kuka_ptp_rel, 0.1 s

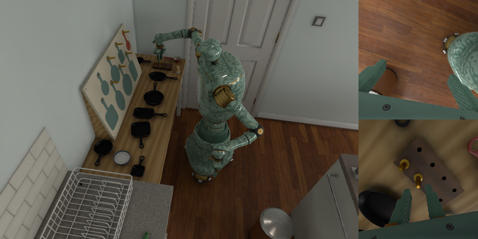R joints 74 96 -77 86 121 -91 -112, 354 -633 884, 0 0 -100, -78 -63 0, 25. L joints -42 25 34 124 72 -99 5, 159 457 696, 2 -1 -100, -24 -97 0, 110. Torso joints 270. Base. Camera 665 1319 2218, -18 -65 -73, -98 22 4

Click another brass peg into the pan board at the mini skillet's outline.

R: PTP_REL {A1 -0.82, A2 -0.47, A3 -0.90, A4 -0.43, A5 -0.73, A6 2.21, A7 -0.93}
